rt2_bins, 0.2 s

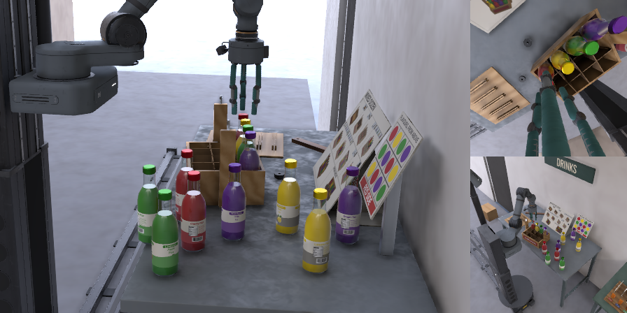R 505 235 206, -1 0 -100, 19 -98 0, 50. Base. Camera 660 -1590 660, -9 95 -31, 99 11 3

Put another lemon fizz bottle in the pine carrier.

0 136 106 147 128 128 128 156 128 128 128
